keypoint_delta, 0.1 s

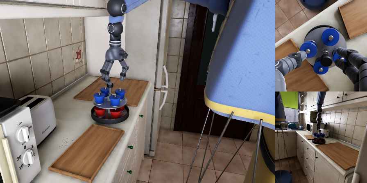R -107 339 999, 0 100 0, -73 0 -69, 70, tips 0 -46 176, 15 46 178, -15 45 178. Base. Camera 1462, 2 38 93, 100 -4 0

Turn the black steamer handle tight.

R551483490505500503499500497t500499500i500501500m500500500 B500500500
